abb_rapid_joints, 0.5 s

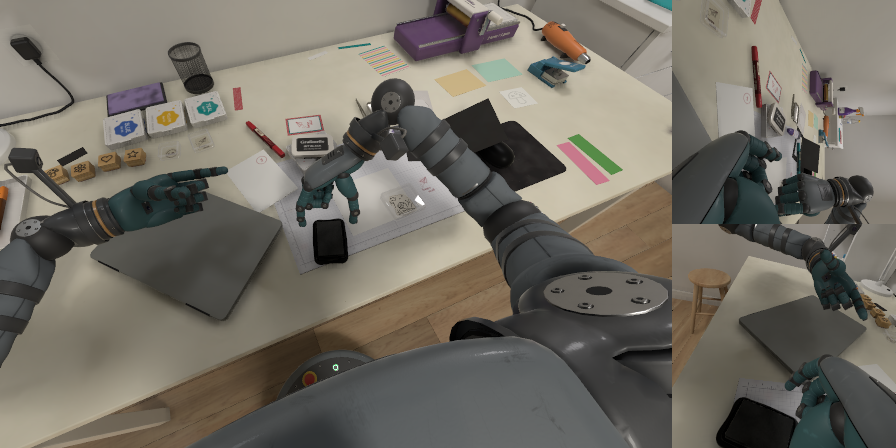R joints 34 38 -25 101 89 -94 -24, 366 -113 59, -36 12 -93, 32 95 0, 53, tips 15 0 124, 15 93 125, 7 44 74, -10 40 66, -21 39 60. L joints 38 47 -45 85 138 -56 41, 451 58 154, -34 -91 24, -72 42 55, 70, tips 15 12 123, 16 -102 125, 6 -44 74, -10 -40 66, -22 -39 59. Torso joints 623. Camera 116 -25 498, 46 -19 -87, -38 -92 0
T_ROB_R: MoveAbsJ [34.1,38.0,-25.5,101.1,89.1,-94.2,-24.4], vmax, fine, tool0;
T_ROB_R: g_MoveTo 53.3;
T_ROB_R: Set_thumb [14.5,0.1,124.2];
T_ROB_R: Set_index [14.7,93.1,125.1];
T_ROB_R: Set_middle [6.6,43.6,74.4];
T_ROB_R: Set_ring [-9.7,39.9,65.9];
T_ROB_R: Set_little [-21.0,38.9,59.6];
T_ROB_L: MoveAbsJ [38.4,46.7,-45.2,85.3,138.0,-55.7,40.9], vmax, fine, tool0;
T_ROB_L: g_MoveTo 69.9;
T_ROB_L: Set_thumb [15.0,12.1,122.9];
T_ROB_L: Set_index [15.6,-101.9,125.0];
T_ROB_L: Set_middle [6.1,-43.7,74.1];
T_ROB_L: Set_ring [-9.7,-40.2,65.7];
T_ROB_L: Set_little [-21.6,-38.8,59.4];
Set_torso [623.2];

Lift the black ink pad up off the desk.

T_ROB_R: MoveAbsJ [30.1,38.4,-26.0,101.7,87.3,-91.5,-27.2], vmax, fine, tool0;
T_ROB_R: g_MoveTo 53.4;
T_ROB_R: Set_thumb [14.6,-0.5,124.8];
T_ROB_R: Set_index [14.7,93.2,125.1];
T_ROB_R: Set_middle [6.6,43.6,74.5];
T_ROB_R: Set_ring [-9.8,40.0,65.9];
T_ROB_R: Set_little [-20.8,38.8,59.7];
T_ROB_L: Set_thumb [15.0,12.5,122.7];
T_ROB_L: Set_index [15.7,-105.7,123.5];
T_ROB_L: Set_middle [6.1,-43.7,73.6];
T_ROB_L: Set_ring [-9.8,-40.4,65.7];
T_ROB_L: Set_little [-21.5,-38.8,59.5];
